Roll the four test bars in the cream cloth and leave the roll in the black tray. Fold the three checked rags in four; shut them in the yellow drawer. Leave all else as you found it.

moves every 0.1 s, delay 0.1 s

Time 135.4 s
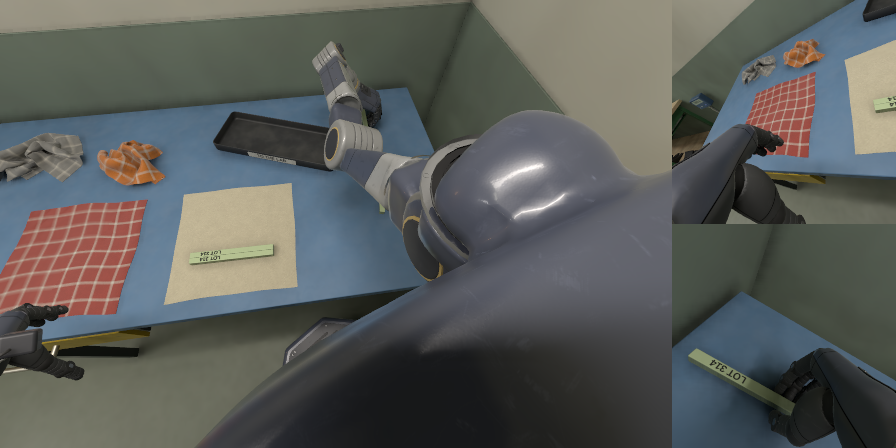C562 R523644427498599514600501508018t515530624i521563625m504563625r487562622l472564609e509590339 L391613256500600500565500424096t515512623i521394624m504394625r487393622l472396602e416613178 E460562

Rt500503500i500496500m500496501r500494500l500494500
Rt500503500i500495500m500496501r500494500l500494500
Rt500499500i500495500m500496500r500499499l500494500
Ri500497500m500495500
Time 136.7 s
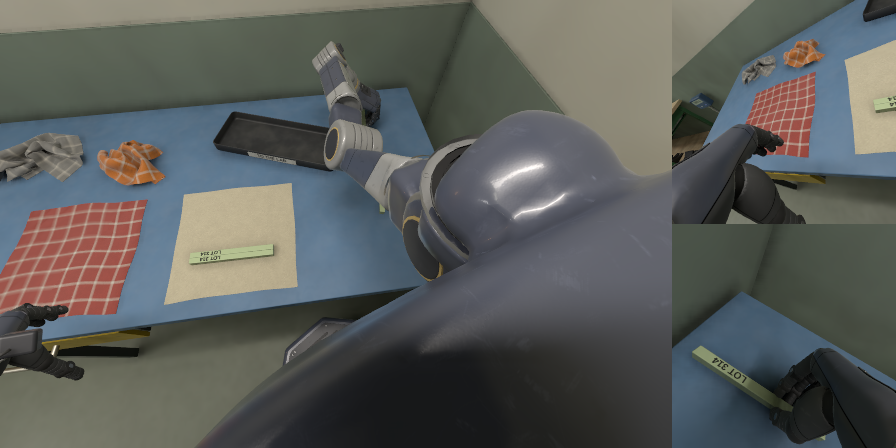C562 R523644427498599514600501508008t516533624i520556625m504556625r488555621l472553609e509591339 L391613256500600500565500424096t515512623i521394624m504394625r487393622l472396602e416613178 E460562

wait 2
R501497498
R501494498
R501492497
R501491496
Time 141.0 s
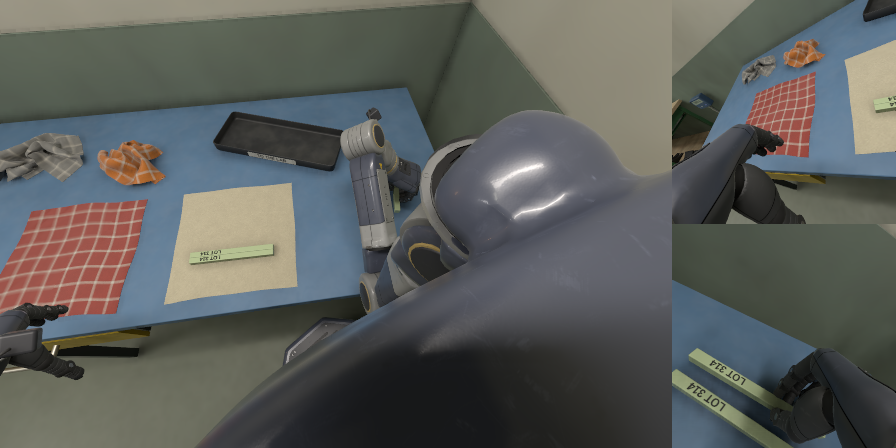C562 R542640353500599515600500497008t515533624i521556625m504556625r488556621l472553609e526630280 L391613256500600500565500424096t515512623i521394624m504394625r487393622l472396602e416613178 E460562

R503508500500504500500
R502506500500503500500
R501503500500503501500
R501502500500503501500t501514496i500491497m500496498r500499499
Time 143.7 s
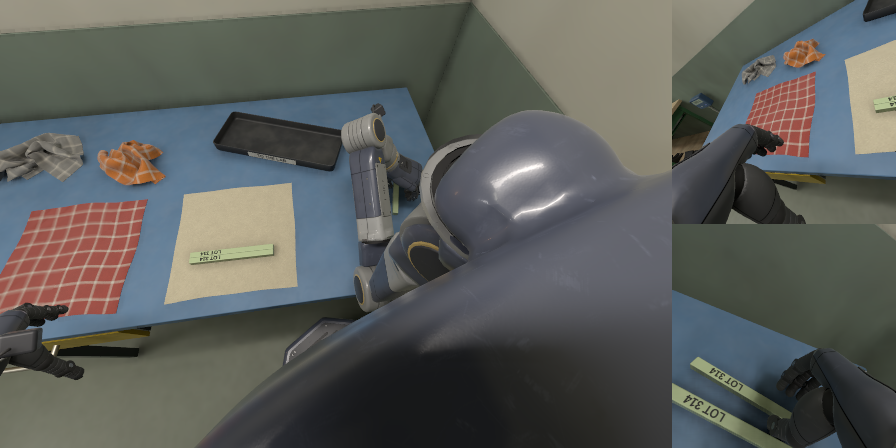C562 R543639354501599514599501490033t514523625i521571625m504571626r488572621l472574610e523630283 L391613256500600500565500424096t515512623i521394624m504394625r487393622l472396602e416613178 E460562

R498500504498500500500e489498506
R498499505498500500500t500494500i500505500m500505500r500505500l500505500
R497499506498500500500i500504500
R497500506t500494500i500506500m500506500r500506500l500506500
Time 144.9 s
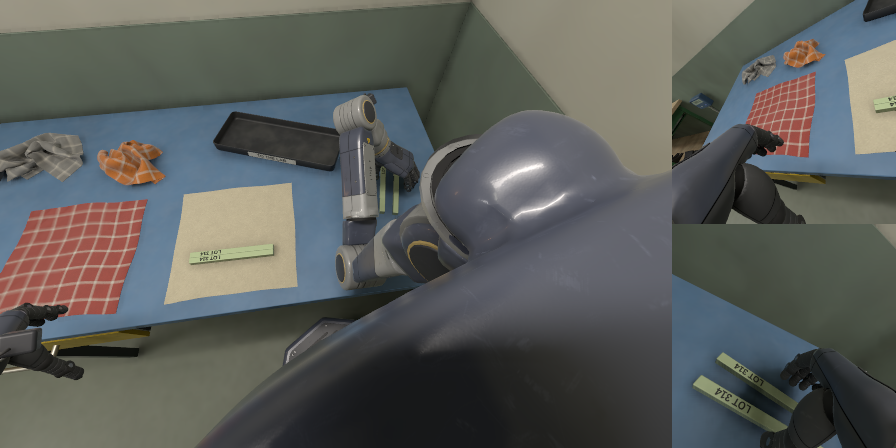C562 R538639360500600505599500489069t515505625i521589626m503589626r487589621l472591609e513626293 L391613256500600500565500424096t515512623i521394624m504394625r487393622l472396602e416613178 E460562

R500502500r500501500e493497500
R500505500e496499498
R501507499e498500497
R501509499l499504499e499501496
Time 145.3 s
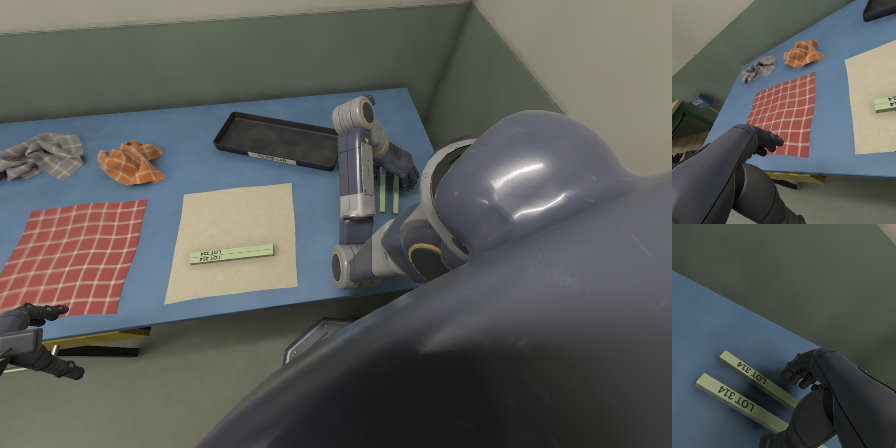C562 R538640361500600504599500489072t515503625i521590626m503591626r487591621l473588609e511626293 L391613256500600500565500424096t515512623i521394624m504394625r487393622l472396602e416613178 E460562

R501511500
R501509499
hold
Rm501500500
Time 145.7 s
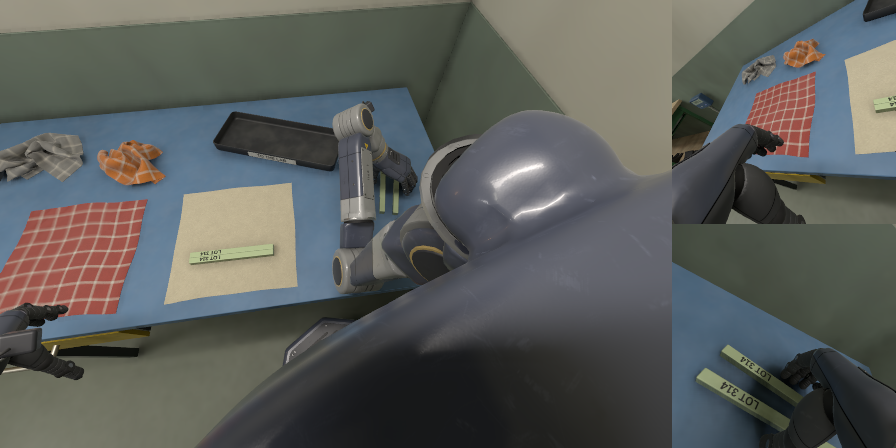C562 R538644361501600504599500490072t515503625i521590626m504591626r487591621l472592608e512626291 L391613256500600500565500424096t515512623i521394624m504394625r487393622l472396602e416613178 E460562

hold
R501500500
Rt500504500i500496500m500495500r500495500l500495501
hold
Ri500496500m500495500r500495500l500495500
Rt500503500i500496500m500495500r500495500l500500499
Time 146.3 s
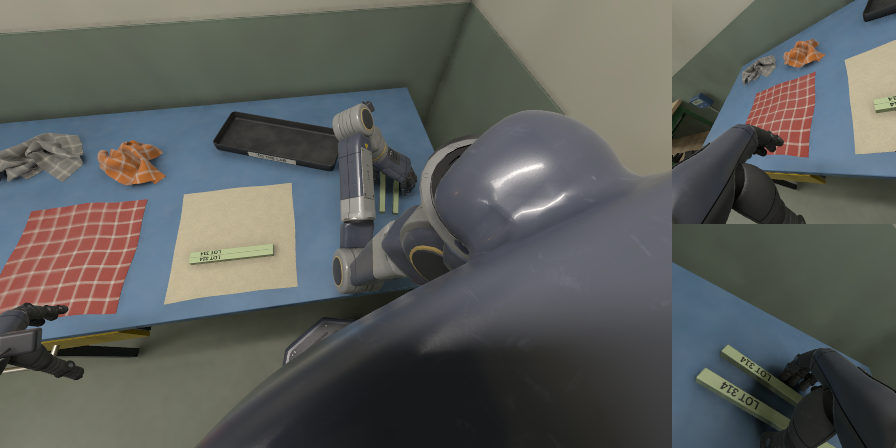C562 R538644361501600504599500489066t515506625i521586626m504587626r487586621l473585610e512626291 L391613256500600500565500424096t515512623i521394624m504394625r487393622l472396602e416613178 E460562

Rt500503500i500496500m500495500r500495500l499502499
Rt500504500i500495500m500495500r500495500l499503498
Rt500504500i500495500m500495500r500495500l499503498
Rt500504500i500495500m500495500r500495500l499503498
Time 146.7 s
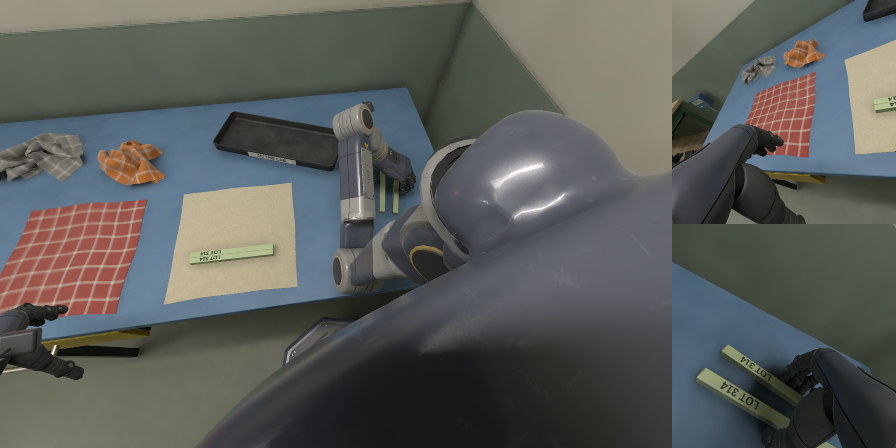C562 R538644361501600504599500490057t515510625i521581626m504582626r487580621l473582611e512626291 L391613256500600500565500424096t515512623i521394624m504394625r487393622l472396602e416613178 E460562

Rt500504500i500495500m500495500r500495500l499508498
Rt500504500i500495500m500495500r500495500
Rt500504500i500494500m500495500r500495500
Rt500505500i500494500m500495500r500495500
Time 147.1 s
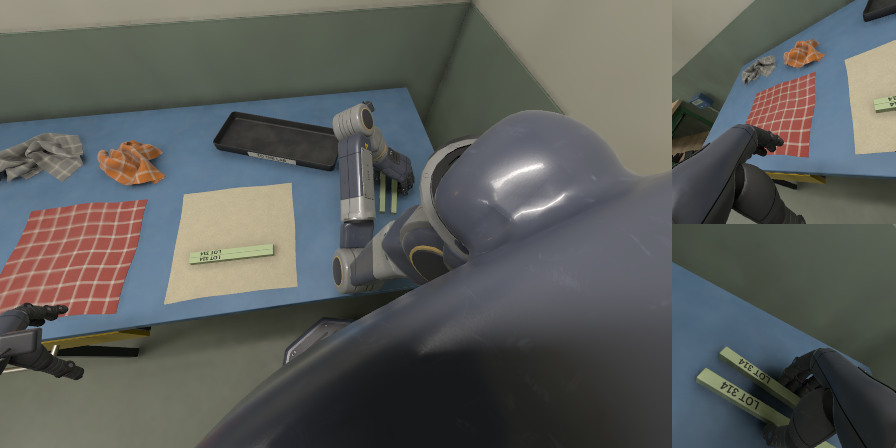C562 R538644361501600504599500490046t515514625i521575626m504575625r488574621l472589609e512626291 L391613256500600500565500424096t515512623i521394624m504394625r487393622l472396602e416613178 E460562

Rt500505500i500494500m500495500r500495500
Rt500505500i500494500m500495500r500495500
Rt500505500i500494500m500495500r500495500
Rt500505500i500494500m500495500r500495500
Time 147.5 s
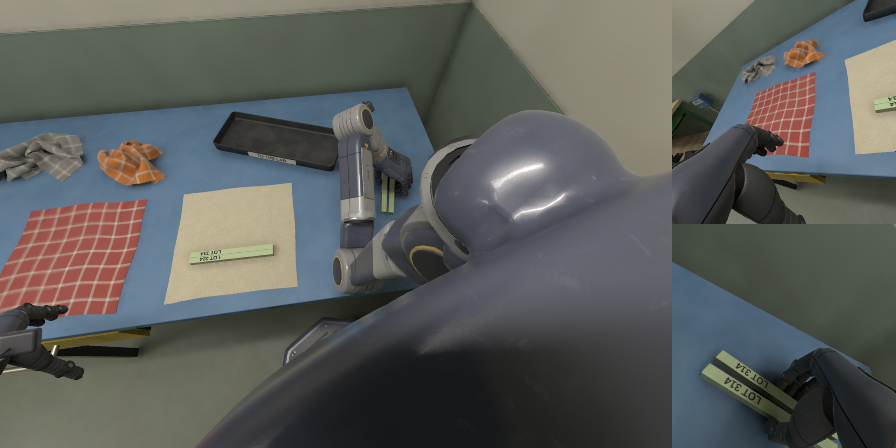C562 R538644361501600504599500490034t515520625i521568626m504569625r488568621l472590609e512626291 L391613256500600500565500424096t515512623i521394624m504394625r487393622l472396602e416613178 E460562

Rt500505500i500493500m500495500r500495500
Rt500505500i500493500m500495500r500495500
Rt500501500i500498500m500495500r500495500
Ri500500499m500495500r500500499
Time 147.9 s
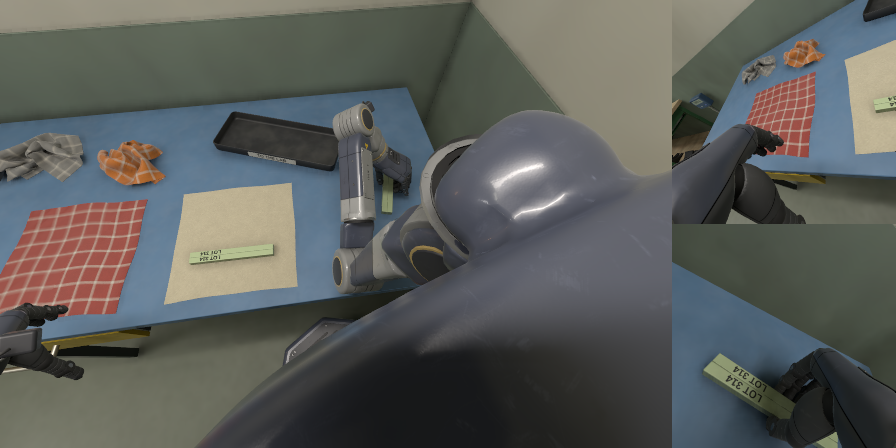C562 R538644361501600504599500489025t515522625i521562627m504563626r488562622l472590609e512626291 L391613256500600500565500424096t515512623i521394624m504394625r487393622l472396602e416613178 E460562

Rt500505499i500495499m500499500r500499500
Rt501513497i499491498m500499499r500499500
Rt502523494i499487496m500497498r500499500
Rt503531490i499482494m500493497r500496499l500499500
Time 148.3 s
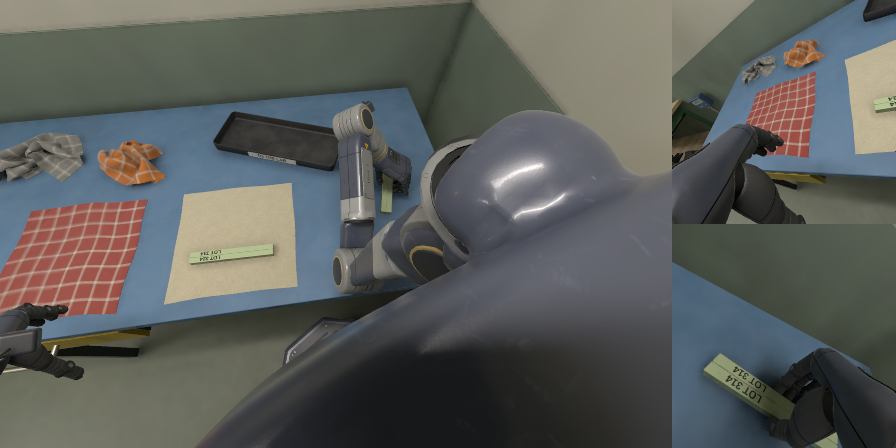C562 R538644361500600504599500490024t515523625i521561626m504562626r488561622l472590609e512626291 L391613256500600500565500424096t515512623i521394624m504394625r487393622l472396602e416613178 E460562

Rt503532489i499482493
Rm500493497l500499500
Rt502531490i499481493r501495498l500498501
hold
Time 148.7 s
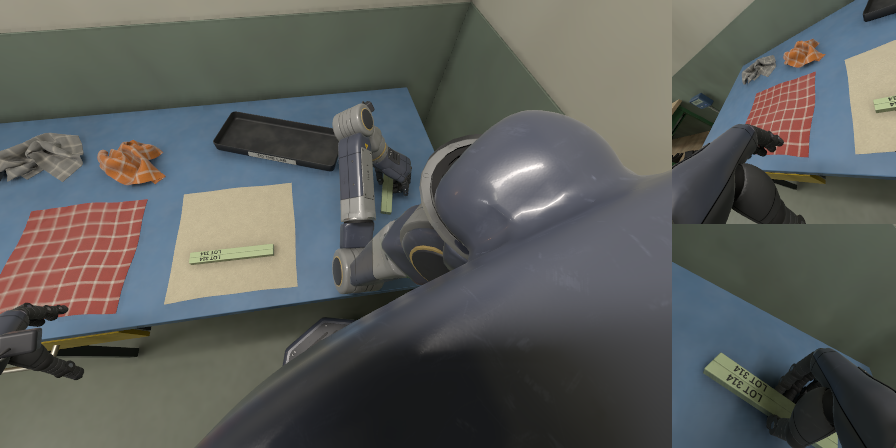C562 R538644361501600504599500490022t515524625i521561626m504561625r487561622l472589609e512626291 L391613256500600500565500424096t515512623i521394624m504394625r487393622l472396602e416613178 E460562

hold
Rr500496499l501501500
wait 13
Rr500495498
hold
hold
hold
hold
hold
hold
hold
hold
Ri497481492
hold
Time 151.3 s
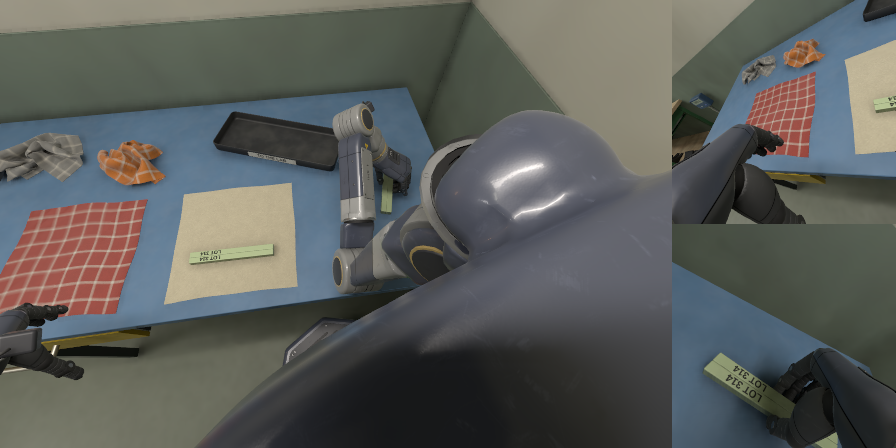C562 R538644361501600504599500489022t515524625i522561626m504561625r487561622l473587610e512626291 L391613256500600500565500424096t515512623i521394624m504394625r487393622l472396602e416613178 E460562

hold
Ri500481493m501493497
Rr501496499
Rt501531489
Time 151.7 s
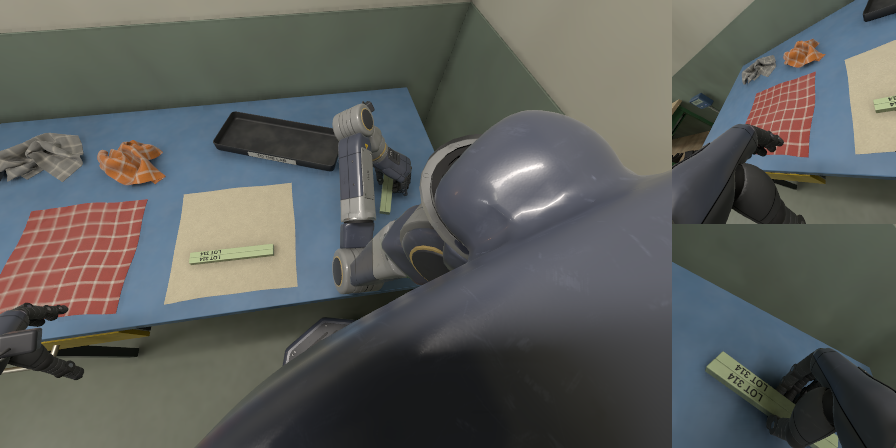C562 R538644361501600504599500490022t515524625i520561626m504561625r487560621l472587610e512626291 L391613256500600500565500424096t515512623i521394624m504394625r487393622l472396602e416613178 E460562

hold
hold
Rt501530490
hold
hold
hold
hold
hold
hold
hold
hold
hold
hold
Rr500495498
Rt500530490
hold
hold
hold
hold
Rr501495498
hold
hold
hold
hold
Rr500496498
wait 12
Rt500530490m500494498
hold
hold
Rm500493497
hold
hold
hold
hold
hold
hold
hold
hold
Rt500530490
hold
hold
hold
hold
hold
hold
hold
hold
R500495499
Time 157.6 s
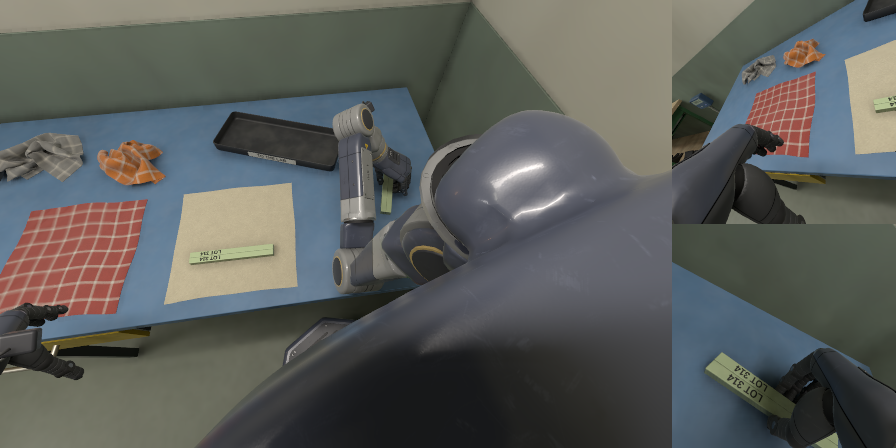C562 R538644361501600504599500489022t514524625i520561626m504561625r487561621l473587610e512626291 L391613256500600500565500424096t515512623i521394624m504394625r487393622l472396602e416613178 E460562

R500491499e492496503
R500489499r501496499e490495504
R499489498e491496503
R499490497e491497503
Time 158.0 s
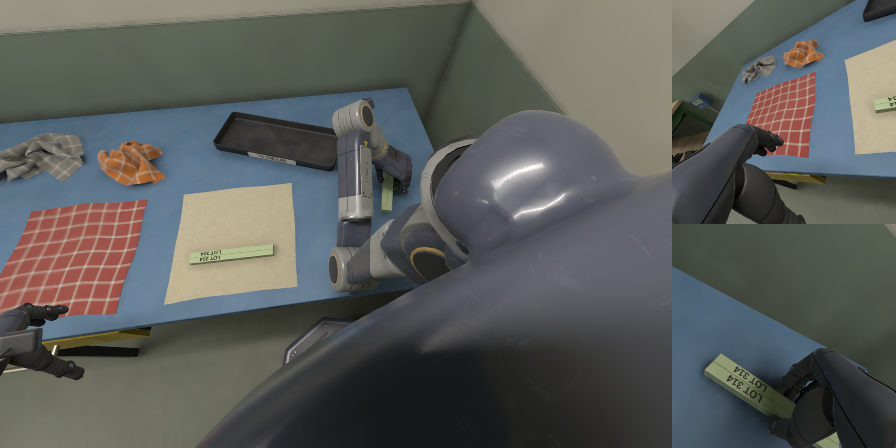C562 R538641361500600504599500490022t514524625i520561626m504561625r487561621l473587610e509625291 L391613256500600500565500424096t515512623i521394624m504394625r487393622l472396602e416613178 E460562

R498491497500499501500e492497501
R496492496500493500500e495499495
R493493495500488500500t501530490r500495498e497501488
R489493492500485500500e499502485
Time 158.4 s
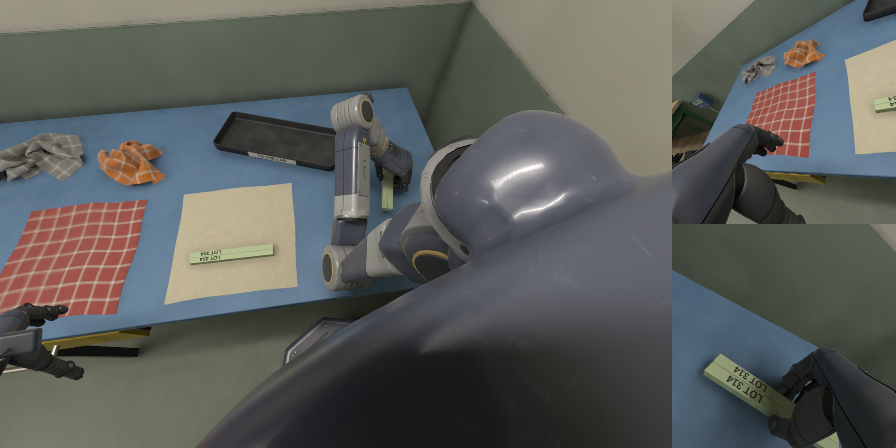C562 R537637359500600504600500494022t514524625i520561626m504561625r488561622l473587610e507624291 L391613256500600500565500424096t515512623i521394624m504394625r487393622l472396602e416613178 E460562

R485493490500484500500e500502482
R481493489500484500500e499501481
R477493488500485500500e497500480
R474493486500485500500e496500479
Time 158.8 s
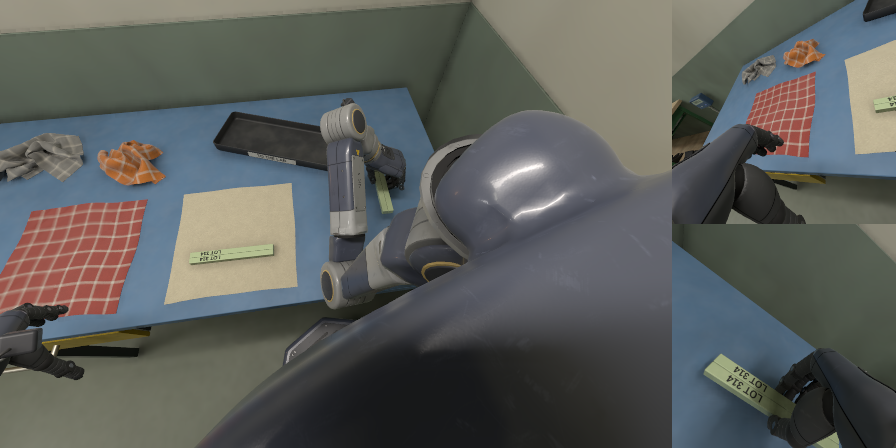C562 R530634356499600504598500518022t514524625i520561626m504561625r487561621l473587610e506625283 L391613256500600500565500424096t515512623i521394624m504394625r487393622l472396602e416613178 E460562

R471494484500485500500e496499478
R469494483500485500500e496497477
R468495483500485500500e494496477
R467496483500485500500e493495476
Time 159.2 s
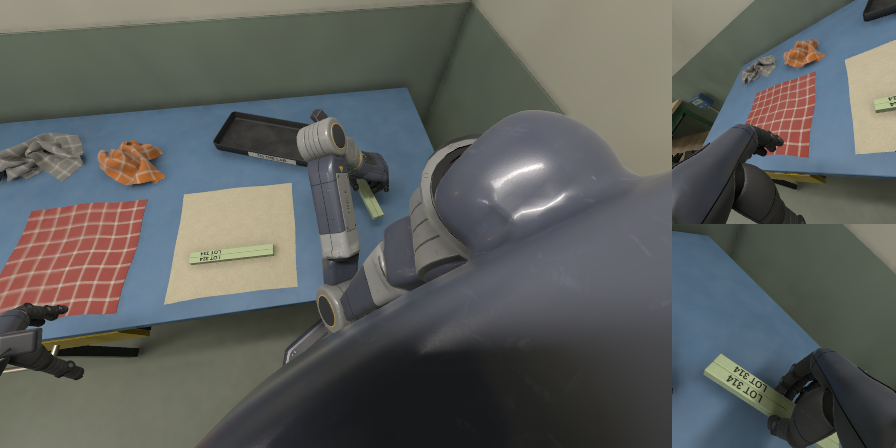C562 R517632349499600504592500540022t514524625i520561626m504561625r487561621l473587610e506625273 L391613256500600500565500424096t515512623i521394624m504394625r487393622l472396602e416613178 E460562

R466496483499484500500e492493475
R466496482499484500500e492491474
R466497482500485501500e497493478
R468497483500485501500e504498485
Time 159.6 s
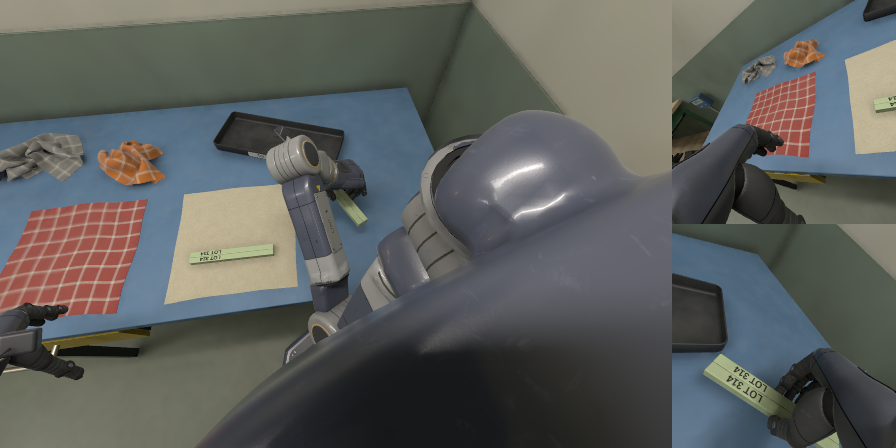C562 R501630341498600503579499561022t514524625i520561626m504561625r487561621l473587610e503622262 L391613256500600500565500424096t515512623i521394624m504394625r487393622l472396602e416613178 E460562

R469498484500484500500e508500490
R470500484500484500500t502530490
R471500484500484500500
R470501484500484501500
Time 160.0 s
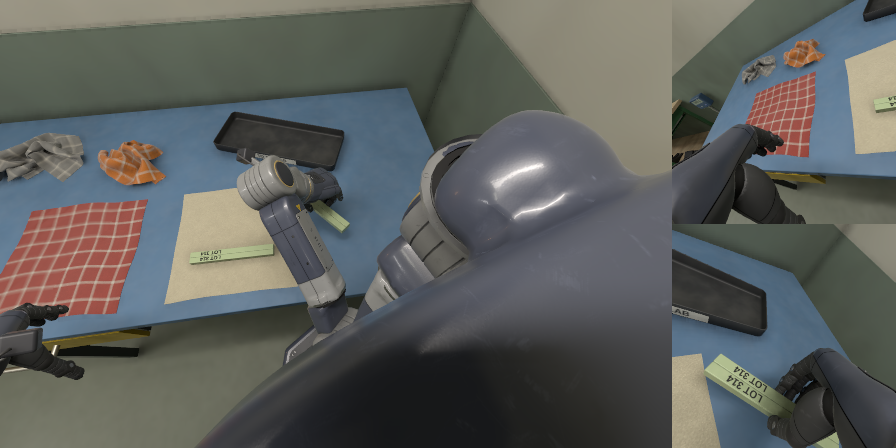C562 R487630334497600503563499578022t514524625i520561626m504561625r487561621l473587610e506622256 L391613256500600500565500424096t515512623i521394624m504394625r487393622l472396602e416613178 E460562

R469501484500483501500
R469502483500483500500r501496499
R470503483499484500500
R469503483499483501500
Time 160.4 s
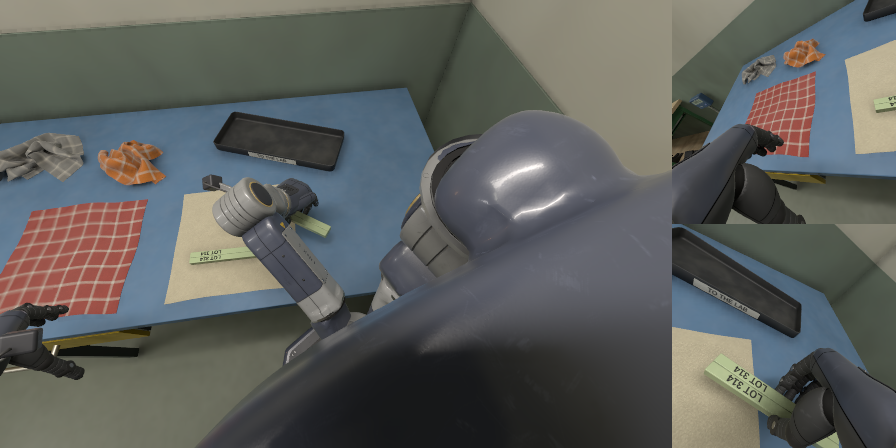C562 R473631327497600502541499591022t514524625i520561626m504561625r487561621l473587610e510623254 L391613256500600500565500424096t515512623i521394624m504394625r487393622l472396602e416613178 E460562

R468503483500483501500e500498494
R467504482500484500500
R466505481500484500500
R466506482500483501500r500495498
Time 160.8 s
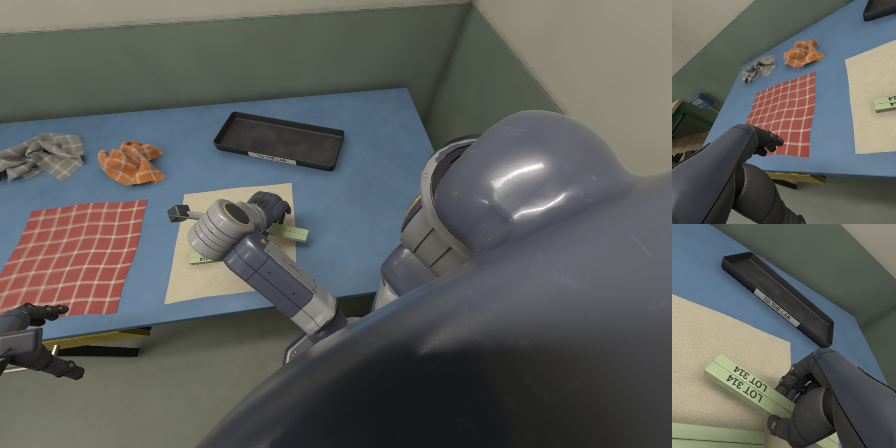C562 R458633319497600501516500599022t514524625i520561626m504561625r488561622l473587610e510622252 L391613256500600500565500424096t515512623i521394624m504394625r487393622l472396602e416613178 E460562

R466506482500483501500
R466507482500483501500
R469507482500485501500
R482504489500491501500r500496499
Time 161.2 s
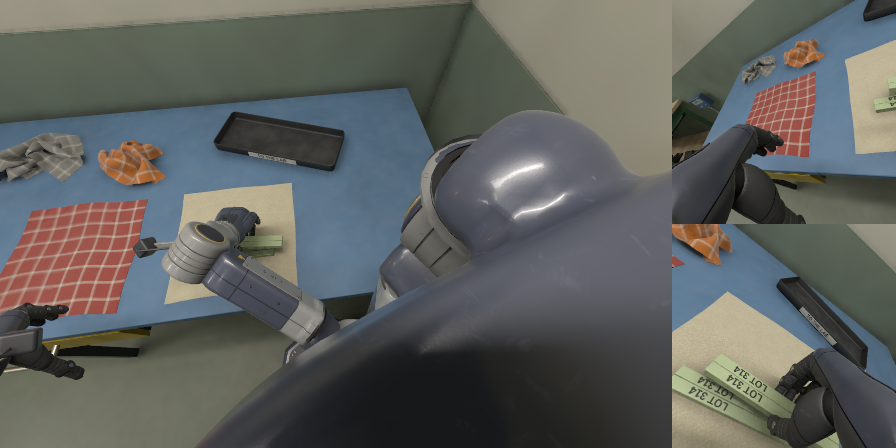C562 R442636311496600500490500600022t514524625i520561626m504561625r487561621l473587610e509621252 L391613256500600500565500424096t515512623i521394624m504394625r487393622l472396602e416613178 E460562

R495500496
hold
R502499501500500500500r501495498
Re498498496
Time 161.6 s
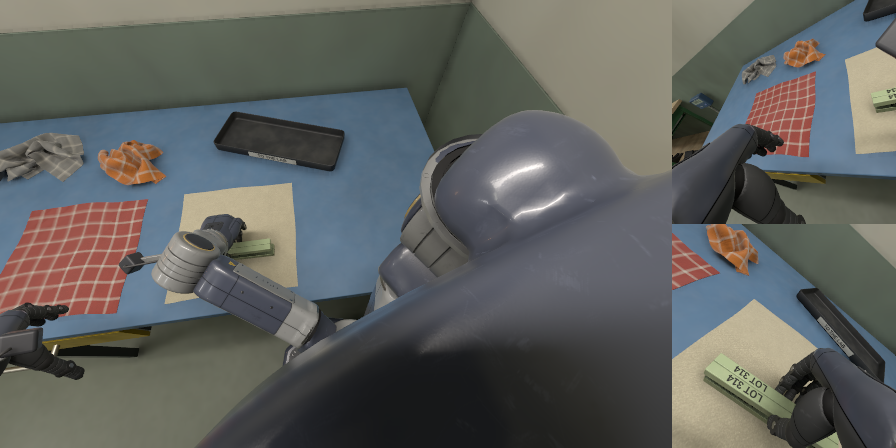C562 R437637308496600500482499598022t514524625i520561626m504561625r487561622l473587610e508621251 L391613256500600500565500424096t515512623i521394624m504394625r487393622l472396602e416613179 E460562

hold
Rr500496498
hold
Rr500496499
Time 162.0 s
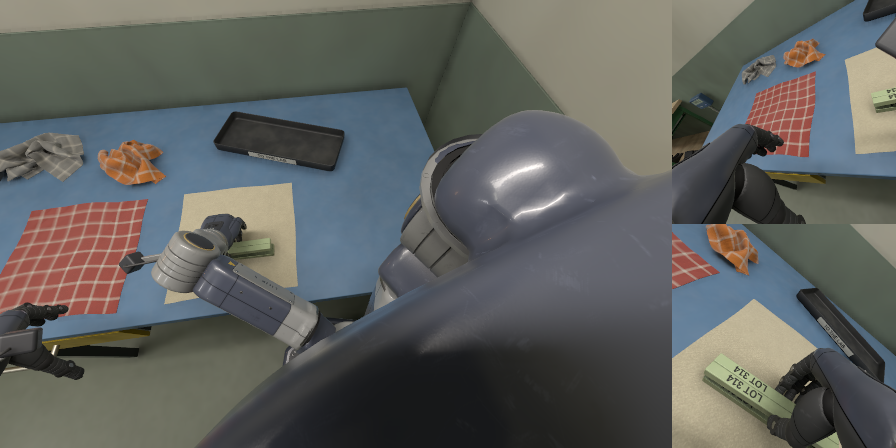C562 R437637308496600500482499598022t514524625i520561626m504561625r487561621l473587610e508621250 L391613256500600500565500424096t515512623i521394624m504394625r487393622l472396602e416613179 E460562

Rr501497499
hold
Rr501496499
hold
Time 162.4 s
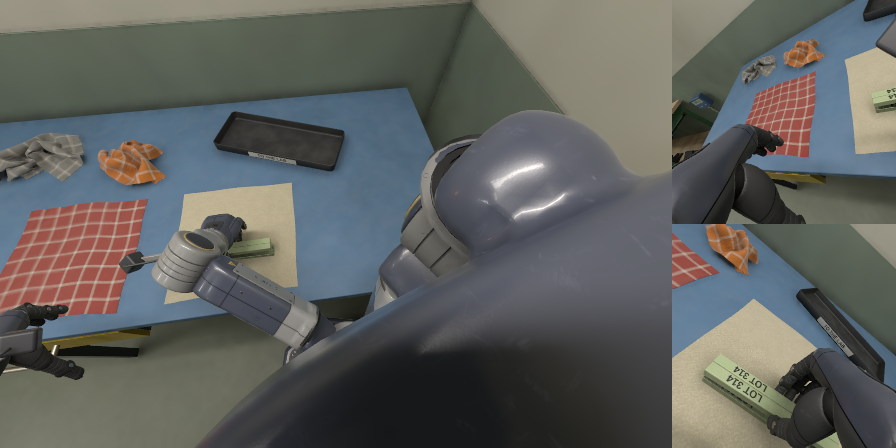C562 R437637308496600500482499598022t514524625i520561626m504561625r488561621l473587610e508621250 L391613256500600500565500424096t515512623i521394624m504394625r487393622l472396602e416613178 E460562

hold
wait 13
Rr500496498
hold
hold
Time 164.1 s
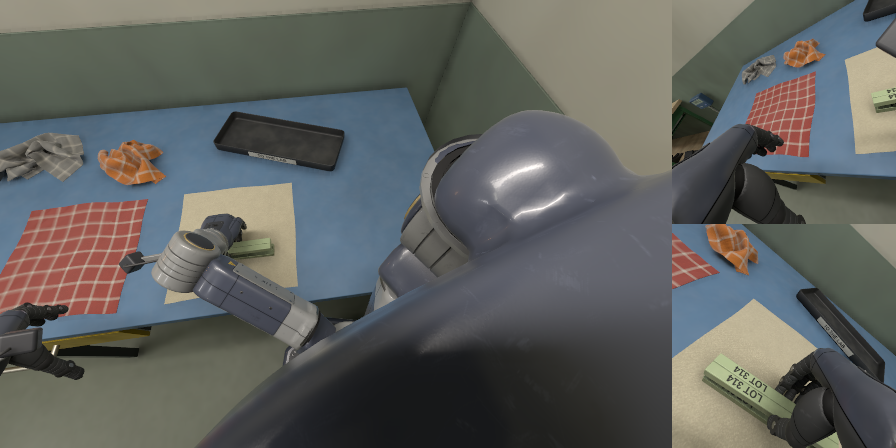C562 R437637308496600500482499598022t514524625i520561626m504561625r488561621l473587610e508621250 L391613256500600500565500424096t515512623i521394624m504394625r487393622l472396602e416613178 E460562

hold
Rr500497499
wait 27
Rt502529490
hold
hold
hold
hold
hold
hold
hold
hold
hold
hold
hold
hold
R502501499
R502503499
R502504500500500501500
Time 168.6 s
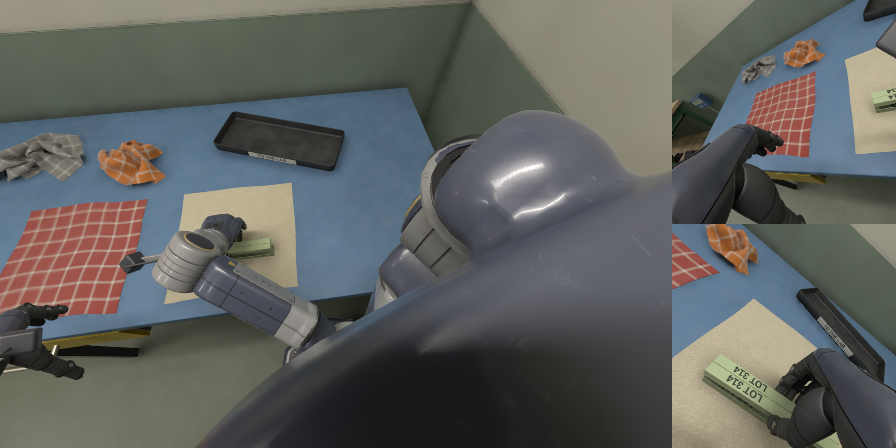C562 R437637308496600500482499598022t514524625i520561626m504561625r487561621l473587610e508621251 L391613256500600500565500424096t515512623i521394624m504394625r487393622l472396602e416613178 E460562

R502504500
R502504500500501501500m500492496
R501504500
R501502500
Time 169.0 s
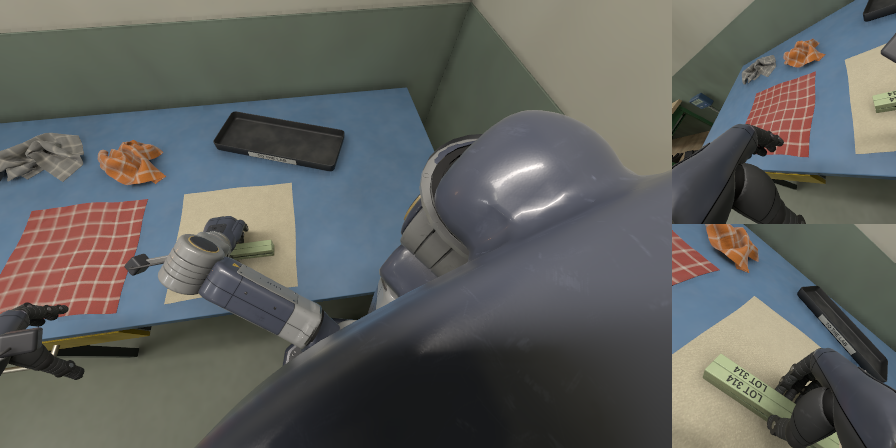C562 R437640308495600500483499598022t514524625i520561626m504561625r487561621l473587610e510622251 L391613256500600500565500424096t515512623i521394624m504394625r487393622l472396602e416613178 E460562

Rm501493497
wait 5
Rr500498499
hold
hold
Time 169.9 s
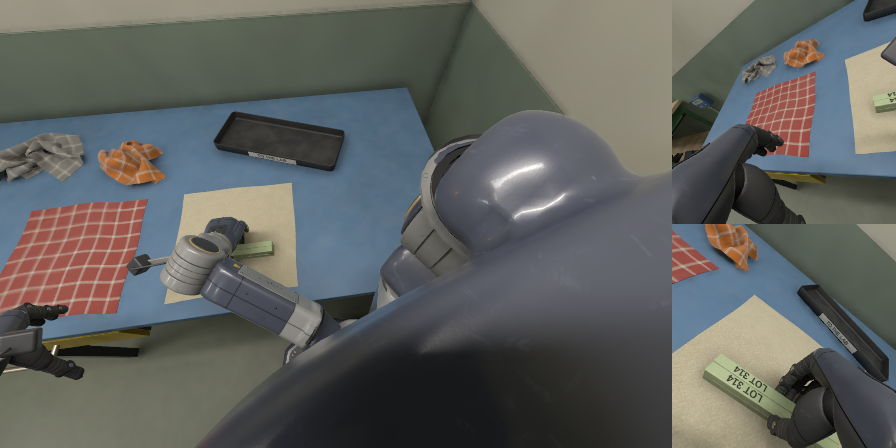C562 R437640308495600500483499599022t514524625i520561626m504561625r487561621l473587610e510622252 L391613256500600500565500424096t515512623i521394624m504394625r487393622l472396602e416613178 E460562

hold
hold
hold
hold
hold
R502499500
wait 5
Rt502527492i500482493m500493497
Rt501512498i500492498m500497499r500499500l500501500
Rt500499500i499500500m500501500r500501500
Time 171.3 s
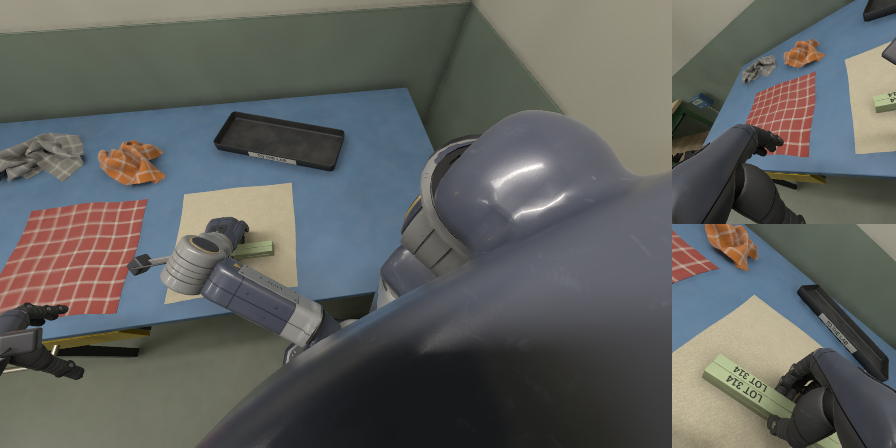C562 R437640308495600500483499599022t514524625i521561626m504562625r487562621l473587610e510622252 L391613256500600500565500424096t515512623i521394624m504394625r487393622l472396602e416613178 E460562

Rt500499500i499502500m500502500r500502500l500502499
Rt500498500i499503500m500503500r500503500l500503499
Rt500497500i500504500m500504500r500504500l500504499
Rt500493499i500512499m500509500r500505500l500508497
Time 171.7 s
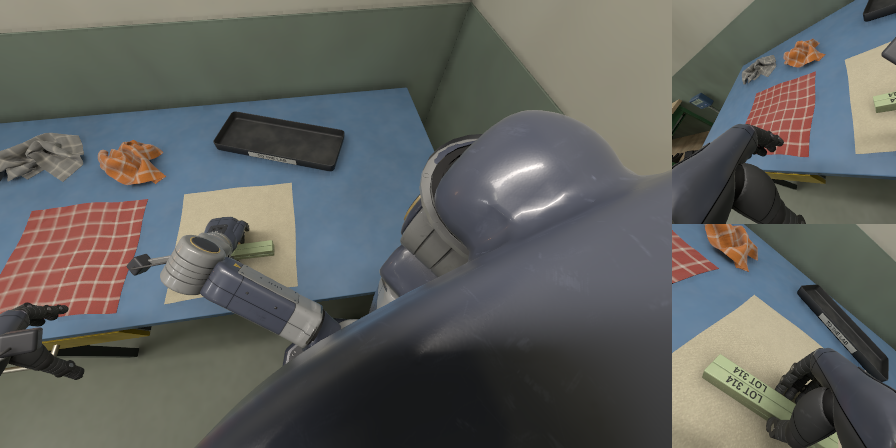C562 R437640308495600500483499599028t514521625i520564626m504564625r487564621l472590609e510622252 L391613256500600500565500424096t515512623i521394624m504394625r487393622l472396602e416613179 E460562

Rt501496499i501510499m500508500r500506500l500505498
Rt501501500i501506499r500506500l500503499
Rr500505500l500499500
R501499500t500503500i500499500l501497501
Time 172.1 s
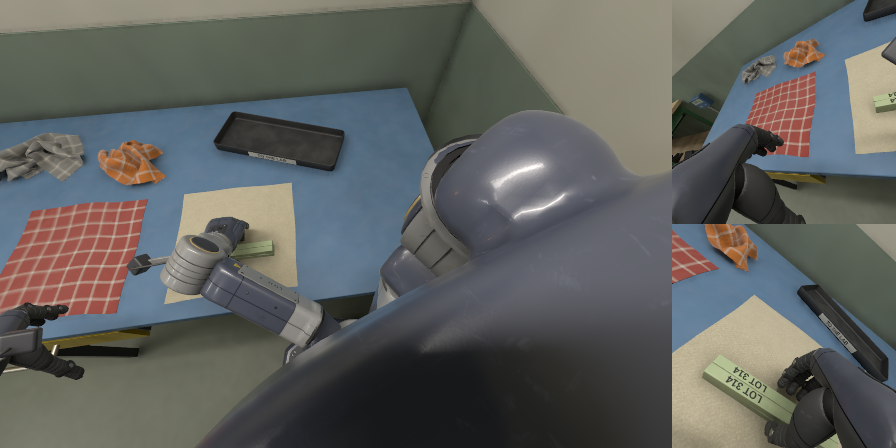C562 R437640308495600500483499599040t515518624i521574625m504573625r487571621l472595607e510622252 L391613256500600500565500424096t515512623i521394624m504394625r487393622l472396602e416613179 E460562

R501497500l501496502
R502494500l500495502
R502489500l499497501
R502485500l499497500
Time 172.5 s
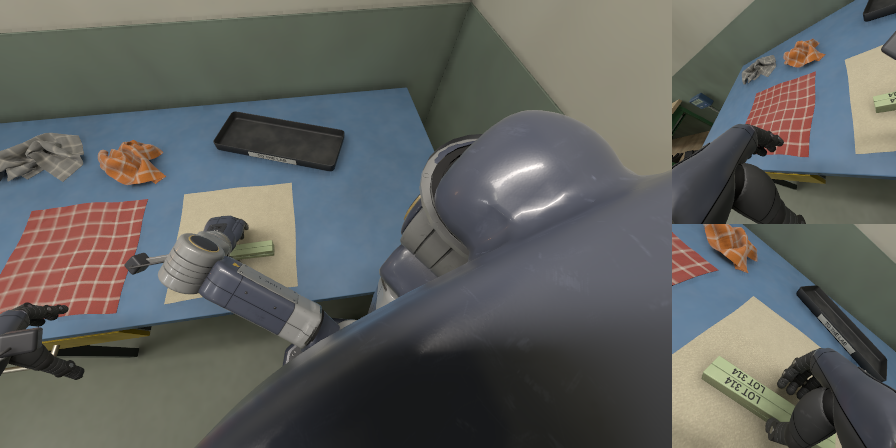C562 R437638308495600500483499599038t515520624i521573625m504573625r487573621l472589609e509622251 L391613256500600500565500424096t515512623i521394624m504394625r487393622l472396602e416613179 E460562

R503482500l500495500
R503480500t500499500i500502500m500502500r500502500l501491500
R507478501500497499500l500498499
R513476501500494498500t500498500m500502500r500502500l499499498
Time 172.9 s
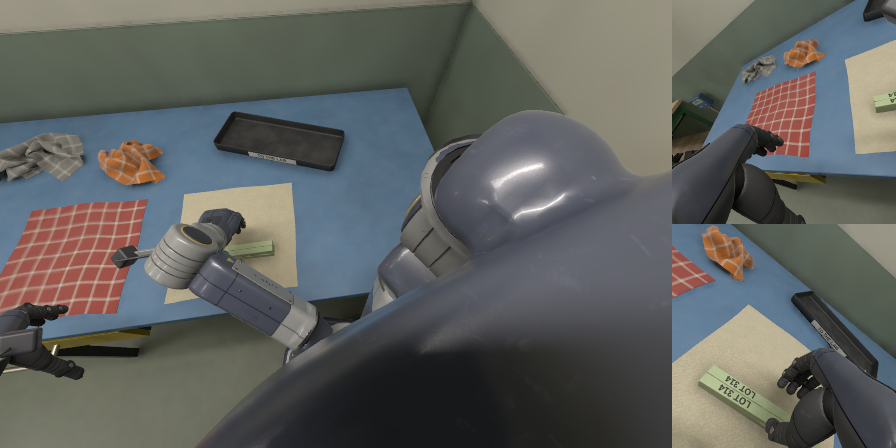C562 R438630308495600500482499598039t515520624i521574626m504574625r487574621l473579611e506620250 L391613256500600500565500424096t515512623i521394624m504394625r487393622l472396602e416613179 E460562

R521474501500493497500t500498500i500502500m500502500r500502500l499502499
R528471502501493496500t500498500l500499499
R522479502501495497500
R509492500500497499500
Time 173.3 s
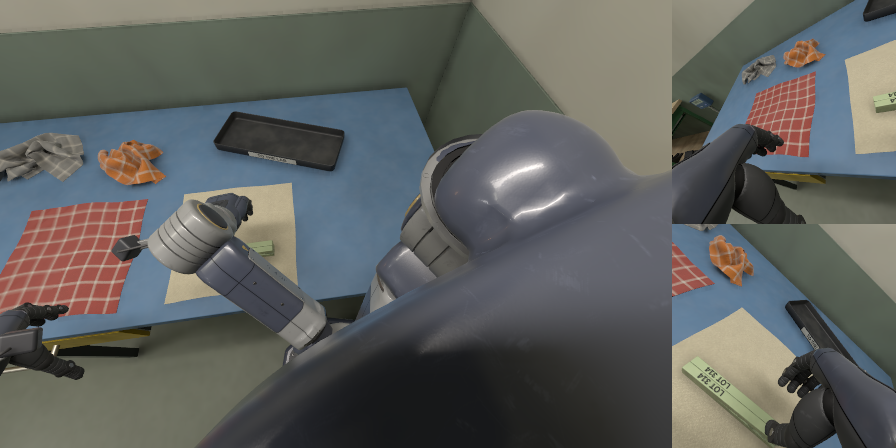C562 R448619309499600500472499596044t515518624i521576626m504576625r487577621l472579609e504619250 L391613256500600500565500424096t515512623i521394624m504394625r487393622l472396602e416613179 E460562

hold
R501500500
Re499498496
hold
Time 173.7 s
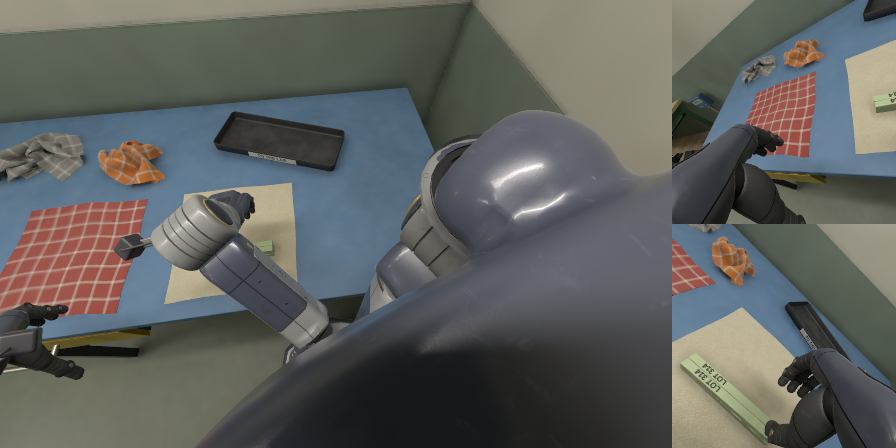C562 R448618309500600500471500596044t515517624i521576626m504576625r487577621l472579609e504618250 L391613256500600500565500424096t515512623i521394624m504394625r487393622l472396602e416613179 E460562

R501499500 B500501499
R501499501 B499502498
R500500502 B498503497
R500500501500499500500 B498503496
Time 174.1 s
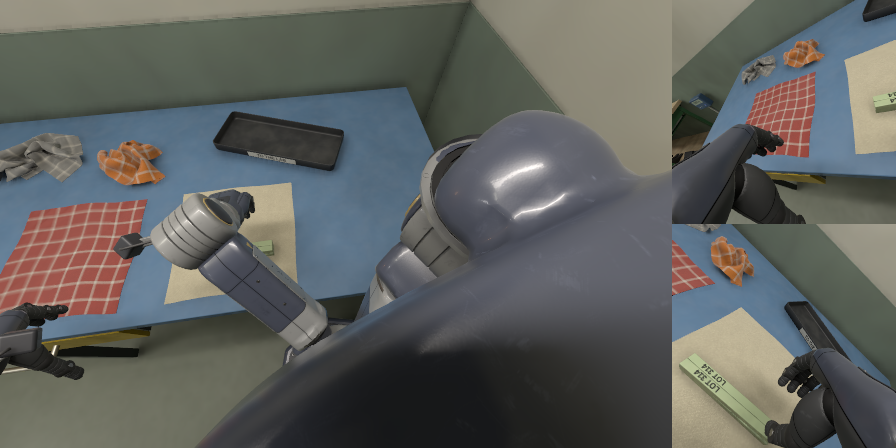C562 R448618309500600500471500596044t515517624i521576626m504576625r487577621l472579609e503618249 L391613256500600500565500424096t515512623i521394624m504394625r487393622l472396602e416613178 E460562

R501500501 B498504496
R501500503500499500500 B498504495
R500500504500499500500 B498505494
R500499504500499501500 B497506493
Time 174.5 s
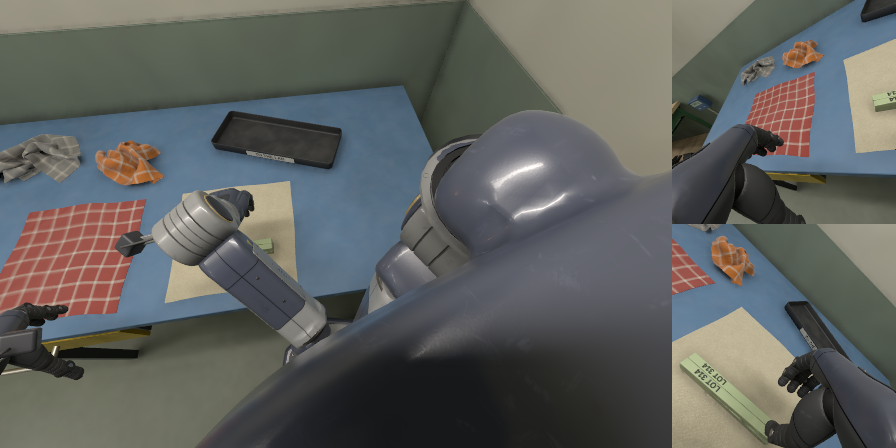C562 R448618310500600500469500595044t515517624i521576626m504576625r487577621l472579609e503618249 L391613256500600500565500424096t515512623i521394624m504394625r487393622l472396602e416613179 E460562

R500499503500498501500 B496507492
R500499503500498500500 B496507491
R500499504500498500500 B496508491
R499500505500498500500 B496509490
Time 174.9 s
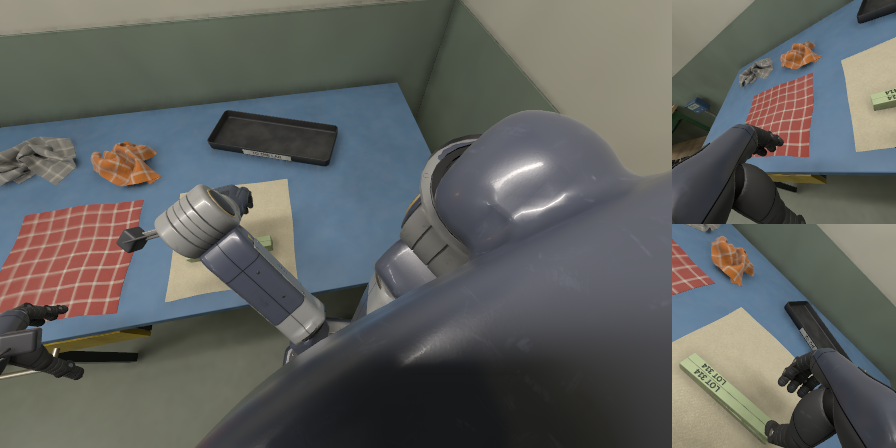C562 R447618312500600500467500594044t515517624i521576626m504576625r487577621l472579609e502618250 L391613256500600500565500424096t515512623i521394624m504394625r487393622l472396602e416613179 E460562

R498500506500498500500 B496509489
R498500505500498500500 B495510488
R499500505500497500500 B495511488
R499499505 B495511488
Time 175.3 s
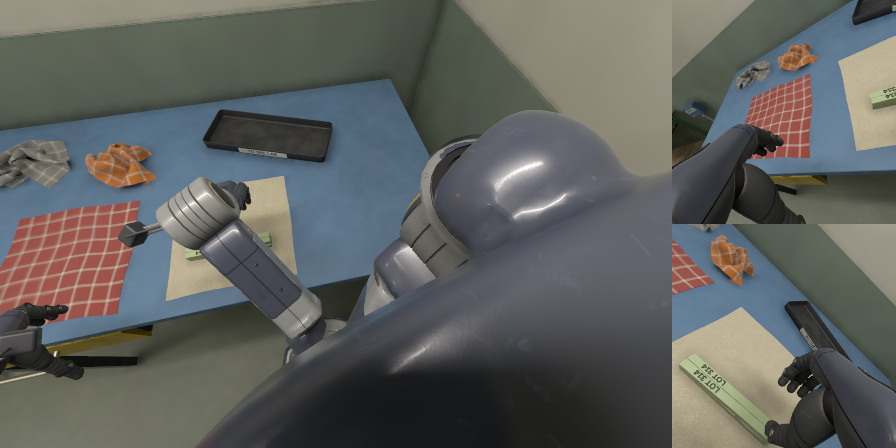C562 R446618314500600500463500593044t515517624i521576626m504576625r487577621l472579609e500617251 L391613256500600500565500424096t515512623i521394624m504394625r487393622l472396602e417613178 E460562

R498499506500498501500 B494511487
R497499507500497501500 B494512486
R498499507500497500500 B494512485
R498500506500497500500 B494513485
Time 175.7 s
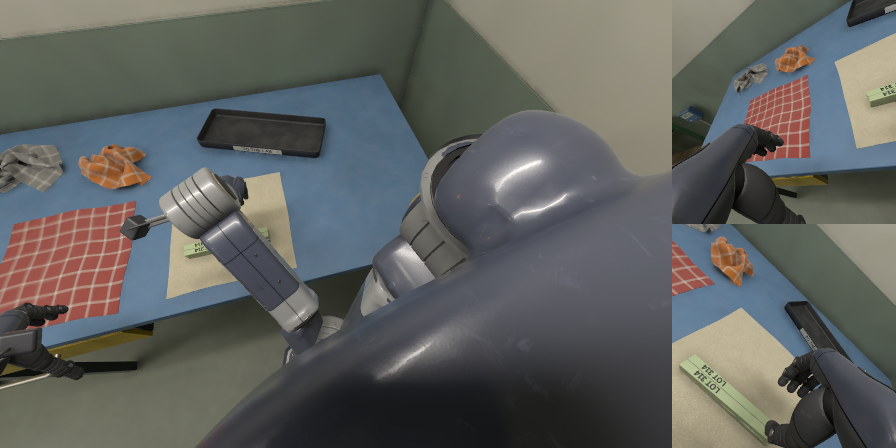C562 R444618317500600500460500592044t515517624i521576626m504576625r487577621l472579609e498617253 L391613256500600500565500424096t515512623i521394624m504394625r487393622l472396602e416613179 E460562

R497500507500497500500 B493513485
R497499507501496500500 B493514484
R497499507501496500500 B493514484
R497500507500497501500 B493514484
